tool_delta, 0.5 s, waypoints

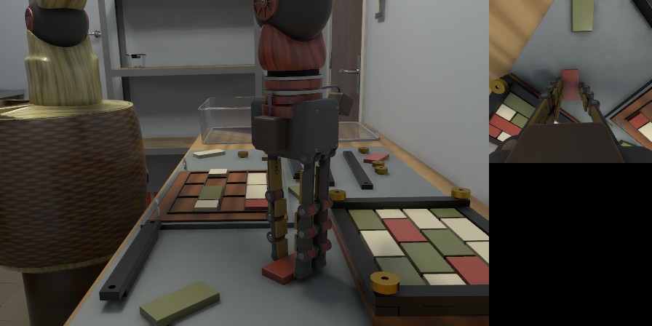R 53 230 494, 1 100 0, -67 1 74, 35. Camera 268, -1 24 97, 100 3 0

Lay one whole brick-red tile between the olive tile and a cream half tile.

R499504488500500498487
